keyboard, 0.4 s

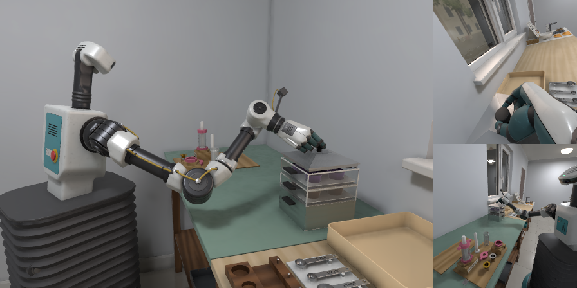R 333 265 1015, 77 56 29, 36 0 -93, 15, tips 15 26 124, 15 67 125, 7 45 63, -10 43 56, -22 42 51. Base. Camera 521, 0 25 97, 100 1 0

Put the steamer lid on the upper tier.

> f9 w1 x15
